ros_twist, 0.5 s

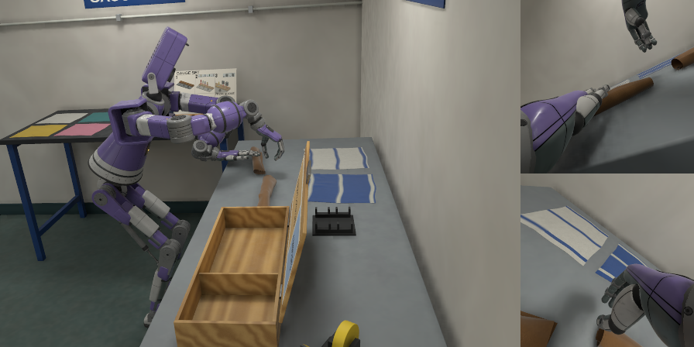R 642 -195 963, -11 0 -99, 99 1 -11, 22, tips 15 28 124, 21 65 126, 4 65 126, -13 66 121. L 487 -35 836, 54 -3 -84, -83 -23 -52, 29, tips 57 -104 74, 27 -143 97, 4 -152 104, -17 -146 96. Base. Camera 844 -2065 1628, -13 92 -37, 99 11 -6

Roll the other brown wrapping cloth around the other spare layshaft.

right_twist: {linear: {x: 0.000, y: 0.000, z: 0.000}, angular: {x: 0.00, y: 0.00, z: 0.00}}
right_gripper: {position: 0.022}
right_thumb: {thumb_x: 0.000, thumb_y: 0.000, thumb_z: 0.000}
right_index: {index_x: 0.000, index_y: 0.000, index_z: 0.000}
right_middle: {middle_x: 0.000, middle_y: 0.000, middle_z: 0.000}
right_ring: {ring_x: 0.000, ring_y: 0.000, ring_z: 0.000}
left_twist: {linear: {x: 0.061, y: 0.008, z: -0.008}, angular: {x: 0.00, y: 0.00, z: 0.00}}
left_gripper: {position: 0.030}
left_thumb: {thumb_x: 0.000, thumb_y: 0.000, thumb_z: 0.000}
left_index: {index_x: 0.000, index_y: 0.000, index_z: 0.000}
left_middle: {middle_x: 0.000, middle_y: -0.005, middle_z: -0.005}
left_ring: {ring_x: 0.000, ring_y: 0.002, ring_z: 0.002}
cmd_vel: {linear: {x: 0.000, y: 0.000}, angular: {z: 0.000}}
